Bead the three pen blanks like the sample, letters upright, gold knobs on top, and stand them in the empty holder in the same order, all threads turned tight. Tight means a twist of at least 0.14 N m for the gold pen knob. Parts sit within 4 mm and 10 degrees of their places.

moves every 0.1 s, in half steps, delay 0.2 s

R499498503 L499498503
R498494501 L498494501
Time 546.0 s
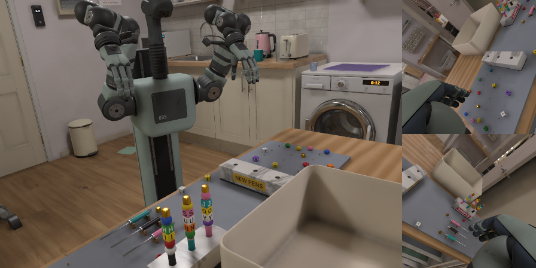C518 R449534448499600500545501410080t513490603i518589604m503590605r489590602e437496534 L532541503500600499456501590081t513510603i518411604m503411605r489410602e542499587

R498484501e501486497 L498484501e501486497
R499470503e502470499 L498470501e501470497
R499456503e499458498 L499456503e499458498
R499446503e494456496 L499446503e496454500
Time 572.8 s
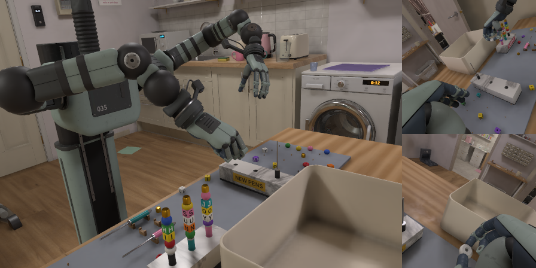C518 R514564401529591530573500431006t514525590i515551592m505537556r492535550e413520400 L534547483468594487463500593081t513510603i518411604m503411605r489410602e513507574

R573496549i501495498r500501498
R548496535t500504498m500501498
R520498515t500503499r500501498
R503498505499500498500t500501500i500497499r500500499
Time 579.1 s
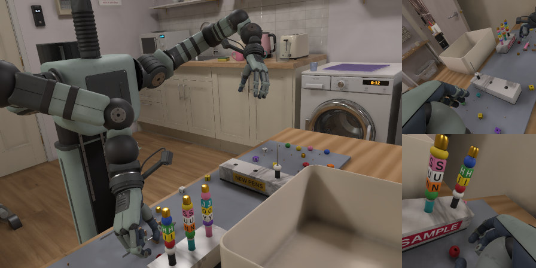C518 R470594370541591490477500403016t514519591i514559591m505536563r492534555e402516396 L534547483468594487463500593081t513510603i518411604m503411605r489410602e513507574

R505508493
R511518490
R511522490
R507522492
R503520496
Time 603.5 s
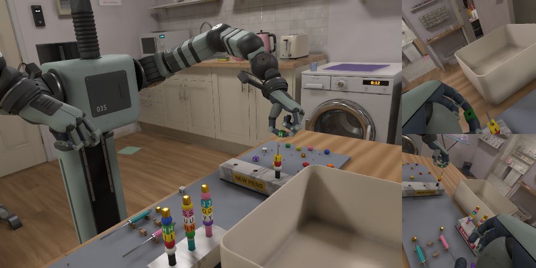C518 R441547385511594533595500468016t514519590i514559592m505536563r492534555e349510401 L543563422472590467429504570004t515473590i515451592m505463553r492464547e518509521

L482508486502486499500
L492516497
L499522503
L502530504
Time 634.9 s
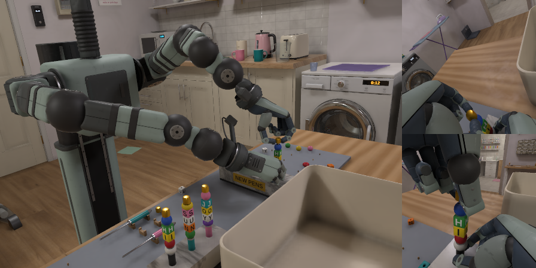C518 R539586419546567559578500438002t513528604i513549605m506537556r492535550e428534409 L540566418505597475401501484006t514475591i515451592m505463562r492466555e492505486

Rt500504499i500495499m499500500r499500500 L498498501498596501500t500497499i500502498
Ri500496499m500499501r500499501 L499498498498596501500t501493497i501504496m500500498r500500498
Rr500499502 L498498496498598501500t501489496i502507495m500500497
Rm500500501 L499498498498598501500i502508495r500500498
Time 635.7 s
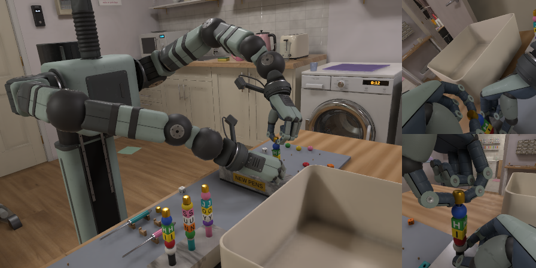C518 R539586419546567558578500438002t512527605i514548606m505537556r492535550e428534409 L540566419476597491464500593002t514474590i520455592m505463559r492466553e512505509

L495498503500524500500t500500499i502501499m500500502r500500501
Lt500501500i503500500
Li503500499
Lt500501499i501499499
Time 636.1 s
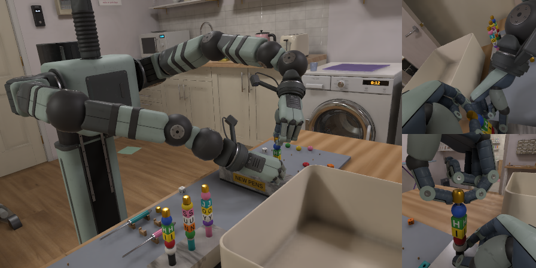C518 R539586419546567558578500438002t512527605i514548606m505537556r492535550e428534409 L540566418474597500502500600003t514474590i517454592m505463557r492466551e510513501

Lt500501499
Lt500505500i499492500m500500501r500500502
Lt499510500i496486499m500500502
Lt499508502i496488500m500500502r500500502
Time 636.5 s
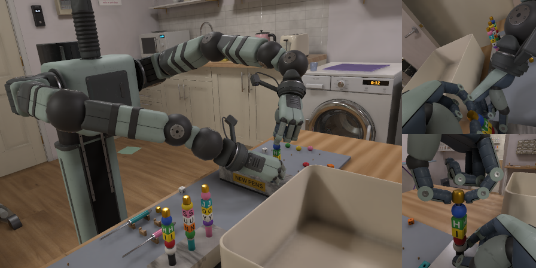C518 R539586419546567558578500438002t512527605i514548606m505537556r492535550e428534409 L540566418474597500502500600005t514476590i520453592m505463559r492466552e510514501

Lt500504500m500500502r500500502
Lt500499500i498499500
Lt500497500i498500500
hold
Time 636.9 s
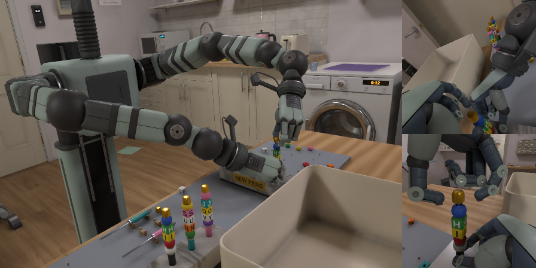C518 R539586419546567558578500438002t512527605i514548606m505537556r492535550e428534409 L540566418474597500502500600020t514484591i516440591m505463561r492466555e510514501

hold
L497496504500488500500
L497496504500470500500
L497494504500444500500
L496494506500420500500
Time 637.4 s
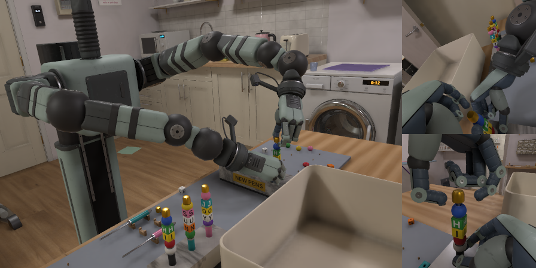C518 R539586419546567558578500438002t512527605i514548606m505537556r492535550e428534409 L540566418474596500499500600017t514481591i514440591m505463562r492466556e510513502

L496494506501404497500
L498496505501398497500
L497500504501398497500e471480467
L496500502502398499500
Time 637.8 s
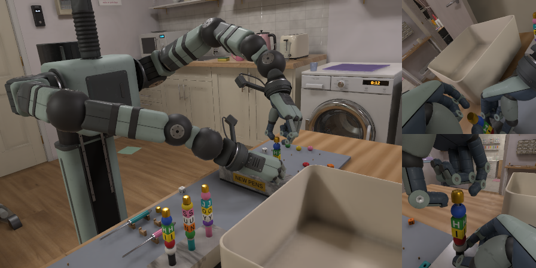C518 R539586419546567558578500438002t512527605i514548606m505537556r492535550e428534409 L540565419477596486447500585017t514481591i514440591m505463562r492466556e511502511

L496500502502396499500
L496500502501396497500
L495502503501408497500t500498500i500503500
L495504503502430499500t500499499i500502499
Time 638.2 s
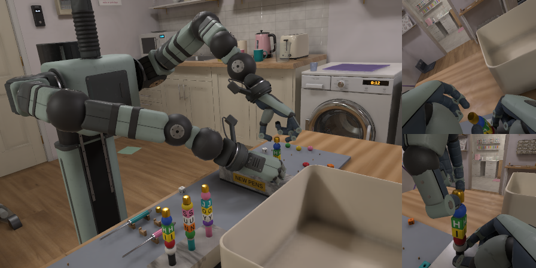C518 R539586419546567558578500438002t512527605i514548606m505537556r492535550e428534409 L541565419492596475404499526017t514481591i514440591m505463562r492466556e503499501

L495504503500454500500t500496498i500505498m500500499r500500498
Lt500499500i500501500m500500501r500501500
Lt500499500i500502500m500500501
Lt501496499i501504499m500500499r500500499
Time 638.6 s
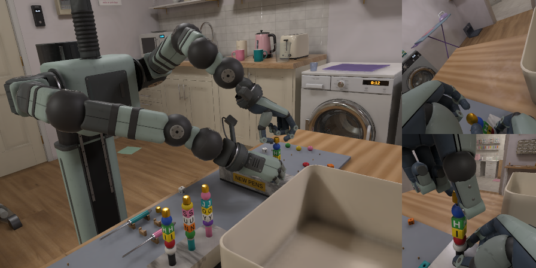C518 R539586419546567559578500438002t512528605i514548606m505537556r492535550e428534409 L541566419507597475404500474014t514480590i514443591m505463562r492466555e489507483

Lt501500500i500499500m500499500r500499500
L496500502t500498500i500502500m500500499
L495498503t500495499i500504499m500500498r500500498
Lt501491497i502509497m500500497
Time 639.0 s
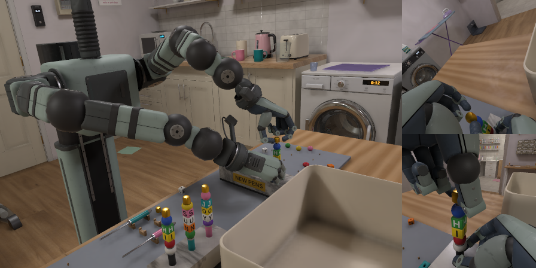C518 R539586419546567558578500438002t512528605i514548606m505537556r492535550e428534409 L540566419507597475404500472010t514477589i515445590m505463561r492466554e488508483

L495498504t500501501i500500501m500500501r500500501
L498498505500512500500t500502501i500500502r500500502
L500498504500536500500t500501501i499500501
L502498504500562500500t501495498i501505498m500500498r500500498e558454570
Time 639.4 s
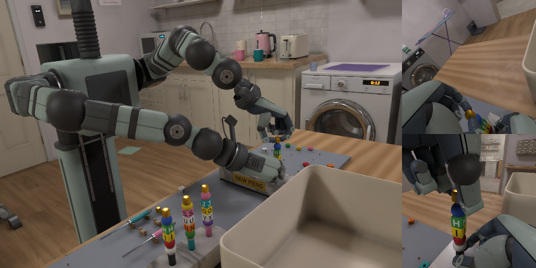C518 R539586419546567558578500438002t512528605i514548606m505537556r492535550e428534409 L540566419507597475404500472004t515472589i516449589m505463560r492466553e488507483

L501498502500582500500t501490496i501509496
L501498502499594503500m500500497
L500496500499598503500i501507497m500500497r500500498
L499496498498598501500r500500498
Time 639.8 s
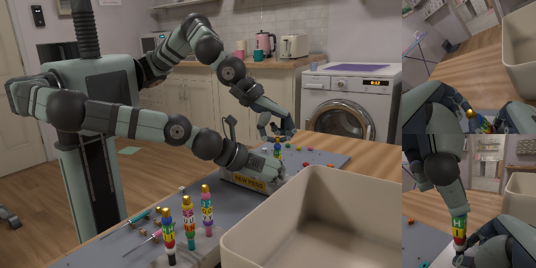C518 R539586419546567558578500438002t512528605i514548606m505537556r492535550e428534409 L540566419497597475401500512002t515472589i516451590m505463560r492466553e498499496

L498496496498598501500t500492497i501508497m500500497r500500498
L498498496498600501500r500500498
L497498499498600501500t500493497i501507497m500500497r500500498
L497498499498590501500t501496498i501505498r500500498
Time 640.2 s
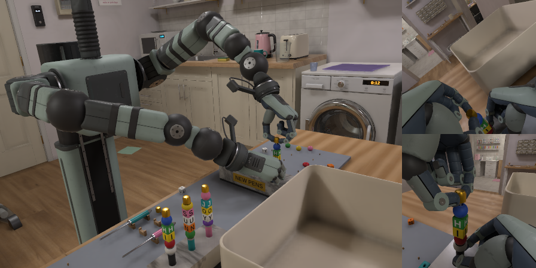C518 R539586419546567558578500438002t512528605i514548606m505537556r492535550e428534409 L540566419481597483433500574002t515471590i515451591m505463557r492466551e509499510

L497500499498574501500t501497499i501504499r500499498
L496500500498550501500t500498499i500502499r500500499
L495500503500522500500t499500500i500500499m500500501r500500501
L495498503500506500500i500499500
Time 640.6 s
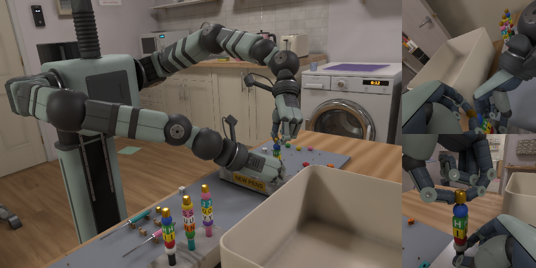C518 R539586419546567558578500438002t512528605i514548606m505537556r492535550e428534409 L540566418474597498492500600002t515472590i515451591m505463554r492466549e511509505

Lt500501500i500499500
L496500502t500501500i500499500
Lt500502500i500499500
Lt499506501i499494500m500500501
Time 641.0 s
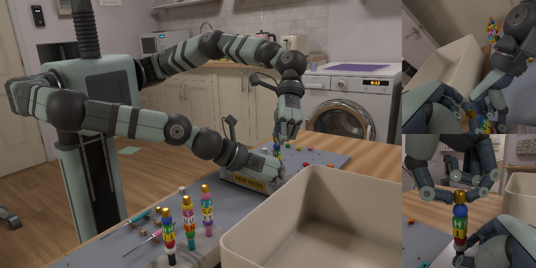C518 R539586419546567558578500438002t512528605i514548606m505537556r492535550e428534409 L539566419474597500502501600004t514473590i515450591m505463555r492466550e510512502

Lt499508500i499492500m500500504r500500503
Lm500500505r500501504
Li499496500m500500505r500500504
Lt500501500m500500504r500500503
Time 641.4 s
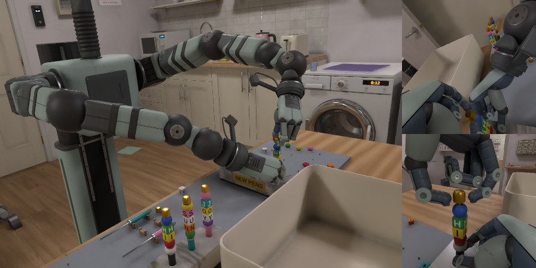C518 R539586419546567558578500438002t512528605i514548606m505537556r492535550e428534409 L539566418474597500502500600011t514478591i515445591m505464556r492466550e510513502

Li500499500
hold
L497496504r500500501
L497496504500490500500
L497494504500470500500
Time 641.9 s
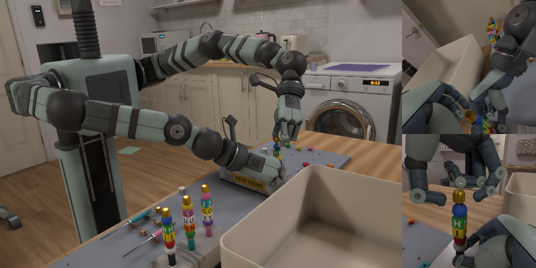C518 R539586419546567558578500438002t512528605i514548606m505537556r492535550e428534409 L539566419474597500502500600016t514481590i514441591m505464562r492466555e511513502

L497494504500444500500
L498496505502418499500
L496496506502402499500e493458523
L498496505501398497500
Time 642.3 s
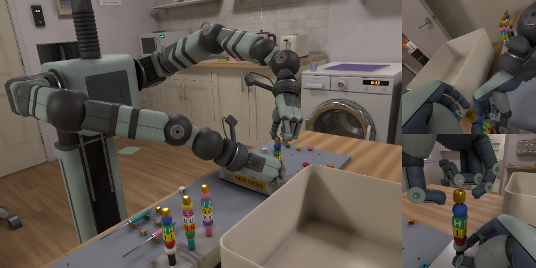C518 R539586419546567558578500438002t512528605i514548606m505537556r492535550e428534409 L540566418474596494480500598016t514481590i514440591m505464562r492466555e511506507

L498498505501398497500
L496500502502398499500
L496500502502398499500
L496500502501396497500
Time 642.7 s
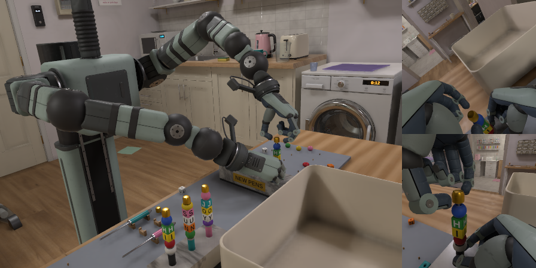C518 R539586419546567558578500438002t512528605i514548606m505537556r492535550e428534409 L540565419484596479419500559016t514481590i514440591m505464562r492466555e508498509

Rt501505499m500500501 L495502503501408497500t500497500i500503500
L494506501502430499500i500503499
L494504501500456500500t500499500i500501500
Li500501500
